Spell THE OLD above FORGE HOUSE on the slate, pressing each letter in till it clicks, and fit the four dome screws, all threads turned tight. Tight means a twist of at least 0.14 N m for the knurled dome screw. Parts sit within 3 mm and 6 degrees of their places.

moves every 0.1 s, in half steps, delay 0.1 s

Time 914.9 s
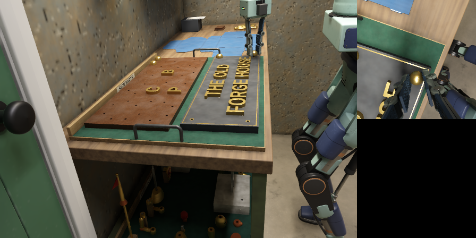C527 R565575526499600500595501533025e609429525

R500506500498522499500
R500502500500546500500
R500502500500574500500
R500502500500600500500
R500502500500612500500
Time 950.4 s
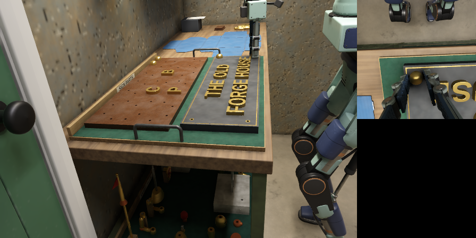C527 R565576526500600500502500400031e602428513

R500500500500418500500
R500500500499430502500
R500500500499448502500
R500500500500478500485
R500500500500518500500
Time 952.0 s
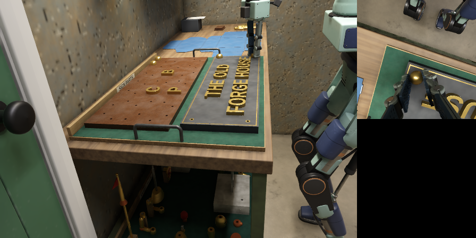C527 R565576526499600500533500405025e603428515

R502500501500558500500
R503500499500554500500
R501500498499542497500
R501500498499524497500
hold
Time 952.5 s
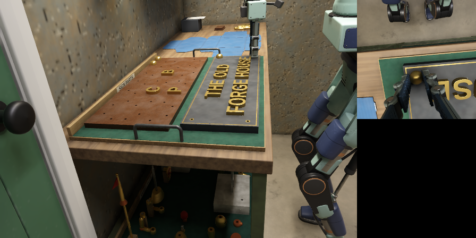C527 R564576526499600500489500401026e602428512

R503500499500506500500
hold
R503500499500504500510
R503500499500502500506
hold
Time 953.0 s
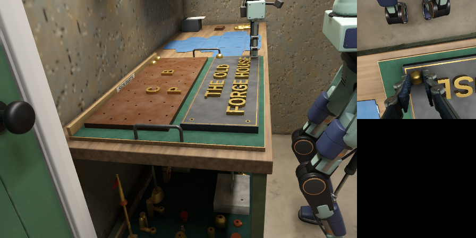C527 R564576526499600500485500401025e602428512

R498500499500502500500
R497498501
R497484501
R493468502500502500500
R469464504
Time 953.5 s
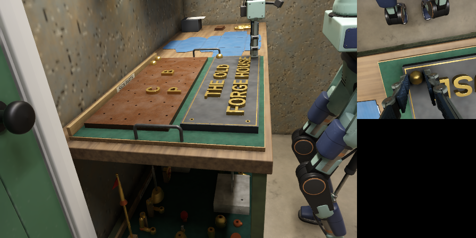C527 R564575526500600500484500401031e603427511

R442472507500502500503
R416486508
R403498510500502500503
R394502511500504500500
R394502511
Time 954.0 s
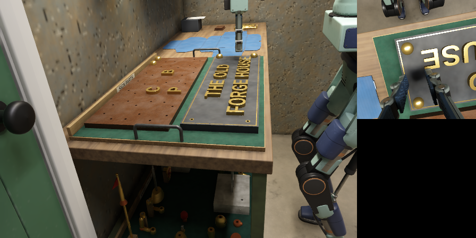C527 R548569527500600500482500402036e599429511

R396502512499502502500
R398502512501502503500
R396502512501502503500
R396502512500504500504
R396502512
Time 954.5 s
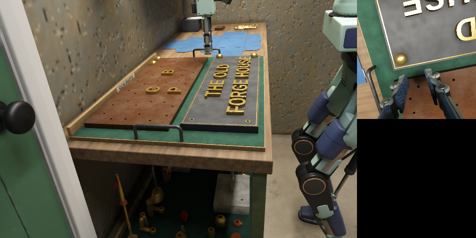C527 R519569531500600500480500402036e582440513

R394502511501502503500
R394502511
R395502514501502503500
R393502513501504503500
R396502512
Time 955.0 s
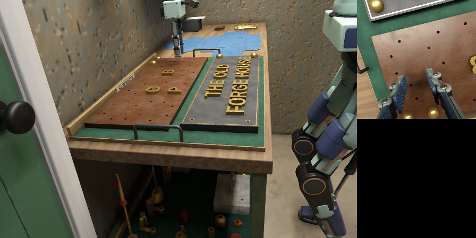C527 R494569533501600500478500403040e565459515

R409500510501502503500
R426502512
R444504508501502504500
R462506505
R480502501499502502500
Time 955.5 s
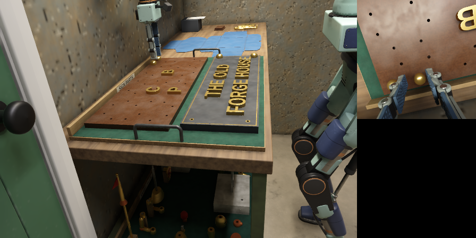C527 R469571536501600501475501403040e553485516

R491502501
hold
hold
R500500500
hold
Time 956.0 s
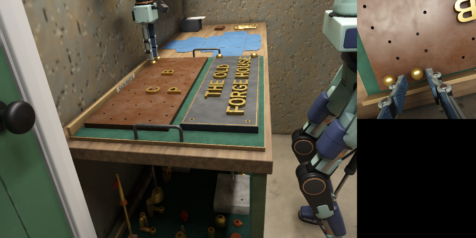C527 R467571536500600500474500403040e552491516

hold
R501508498
R501516498
R501520498
R500520500
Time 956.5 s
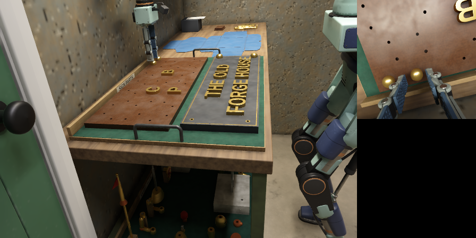C527 R467573536500600500474500403040e552491516

R500518500
R500514500502500501496
hold
R498500499500500500477
hold
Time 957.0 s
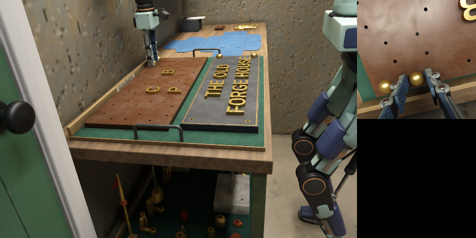C527 R467577536500600501474501403036e551492516

hold
hold
hold
hold
R500498500
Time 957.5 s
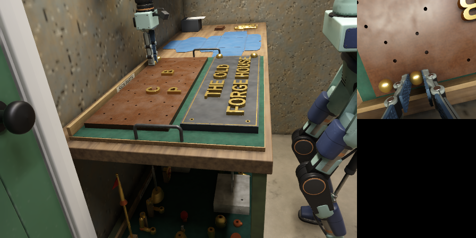C527 R467577536500600501474501403025e551493516

R500490500
R501478498500494500500
R503462491500466500500
R506452477500434500500
R514464443500418500500
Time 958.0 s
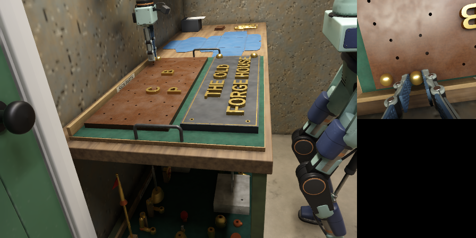C527 R467571535500600501492501400025e552489516

R523484413500416500500
R526496397500416500500
R528498393498414499500
R527500395499416497500
R525500394499416497500
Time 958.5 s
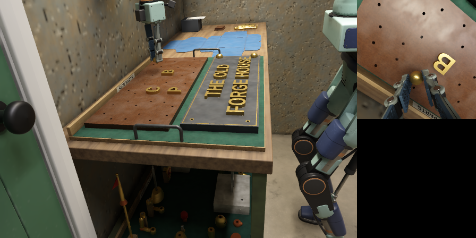C527 R473568510499600500566501425025e557471508

R526500392498416499500
R527500395498418499500
R526500397500418500500
R526502392500416500500
R526500392498416499500
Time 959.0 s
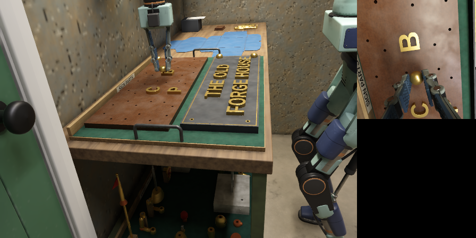C527 R480568481500600501600500494025e559465500

R528500393498416499500
R527502395498416499500
R526502392500416500500
R525502394500416500500
R528500393500416500500
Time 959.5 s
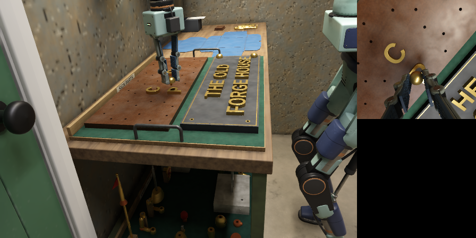C527 R487568455500600500579500561025e559465491

R527500395500416500500
R527502395498416499500
R525502394498416499500
R524500396499416502500
R522502408499416502500
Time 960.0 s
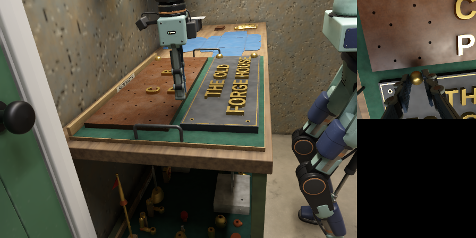C527 R495569423500600501503499600025e558471479

R520504426499418502500
R514508450498428499500
R506510470498444499500
R503510486498468499500
R499506496
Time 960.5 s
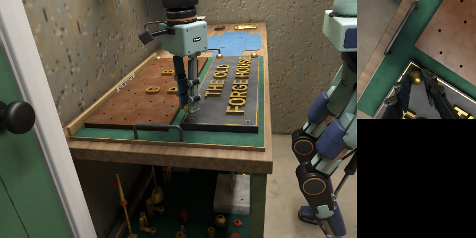C527 R499570408499600500445499583025e557478470

hold
hold
R500498500502500501500
R500498500
hold
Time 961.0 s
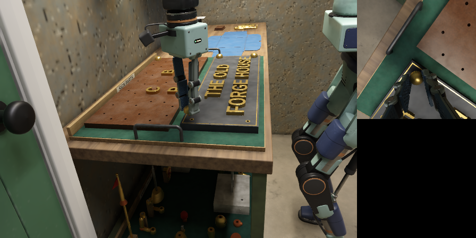C527 R499571408499600500441499581025e557478469

hold
R504504499
R507508498
R507506498
R505506498
R503508499
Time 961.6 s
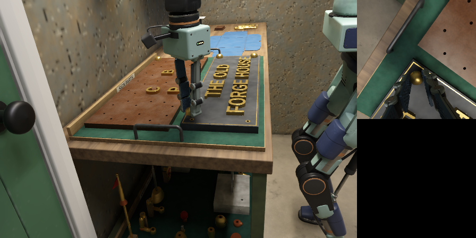C527 R500572407499600501441499581025e557478469

R500512500
R500514500
R500512500500502500500
R502508501500516500500
R502504501500536500500
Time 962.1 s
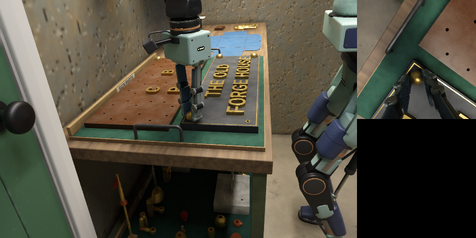C527 R500575407499600500441499581025e557479469

R502504501500568500500
R502504501500596500500
R502504501500608500500
R502504501500612500500
R502504501500612500500
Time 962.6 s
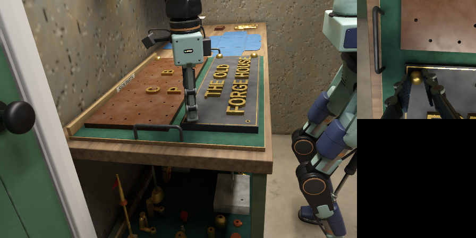C527 R500575407499600500495499600025e559477466

R502504501499610502500
R502504501499612502500
R502504501499614502500
R502504501499614502500e508492488
R501504503499614502500
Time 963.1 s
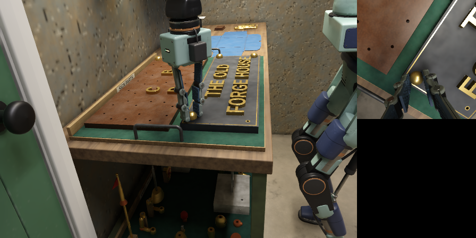C527 R500575407499600501588500547025e562475461

R501504503499612502500
R501504503499614502500
R501504503499610502500
R501504503499612502500
R501504503502612501500
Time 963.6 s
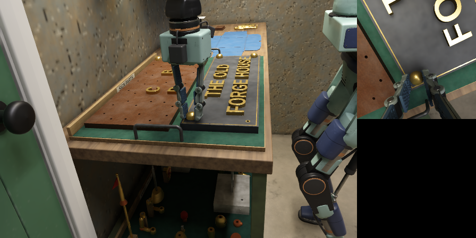C527 R500575407499600500585501447025e564473457

R501504503502612501500
R501504503500612500500
R501504504500612500500
R501504503502612501500
R501504503502612501500
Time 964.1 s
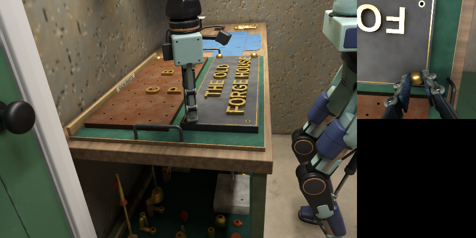C527 R500575407499600500497500400025e568472452

R502504505499612502500
R502504505501614503500
R502504505500610500500
R502504505500612500500
R502504505501612503500
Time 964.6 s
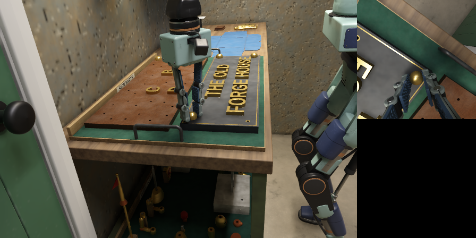C527 R500575407499600500413499451025e571473447

R503504503501612503500
R502504505502612501500
R502504505502612501500
R502504505501614503500
R503504503501606503500
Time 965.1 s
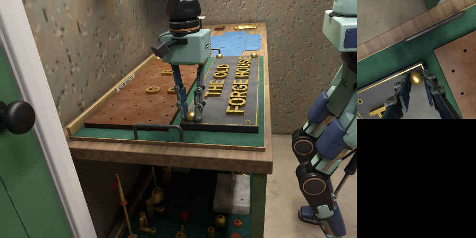C527 R500575407499600500414499552025e575474442

R502506505502580501500e520518469
R502506505503554499500e531536449
R501504504502528501500
Re511514483
hold
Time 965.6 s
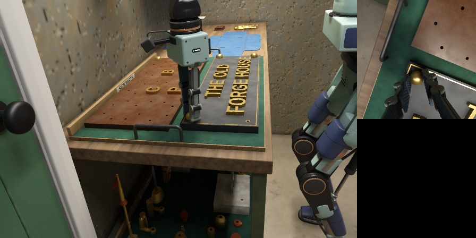C527 R500575407499600500462499592025e580478434

hold
R501504504503500499510
R501504504503500499509
hold
hold
